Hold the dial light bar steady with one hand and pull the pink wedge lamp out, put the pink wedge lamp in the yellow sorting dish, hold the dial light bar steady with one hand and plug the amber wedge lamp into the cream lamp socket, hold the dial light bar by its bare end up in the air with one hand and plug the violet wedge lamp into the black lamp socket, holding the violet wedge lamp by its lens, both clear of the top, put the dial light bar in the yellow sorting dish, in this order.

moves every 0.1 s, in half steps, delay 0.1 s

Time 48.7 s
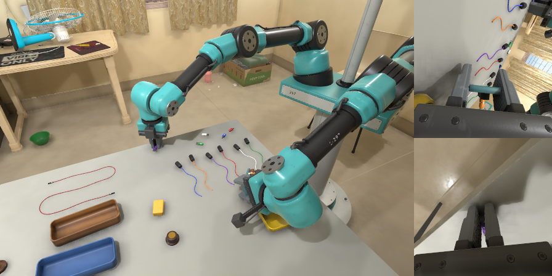C537 R453644429501600504599499487009 L521635372453552571468415541033

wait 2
R500492500 L500492500
R501480498500496500500 L500484500
R510464495498484499500 L500470500
R520454488496466499500 L500460500
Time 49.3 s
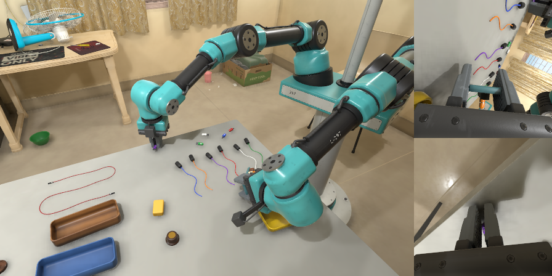C537 R453642429501600504599499488009 L521633372453552571468415541033

R537446479491442498500 L500450500
R550444469488420495500 L500448500
R559444464485404496500 L501446498
R564448462485396496500 L500448500
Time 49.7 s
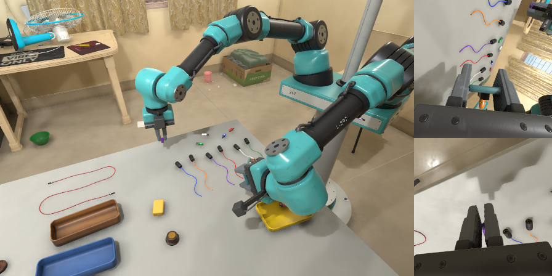C537 R461631424502600499595498531009 L521623372452552571468415541033

R565448461483392499500 L500446500
R566448462480392502500 L500446500
R566450462481394504500 L500452500
R565454461479394506500 L500462500
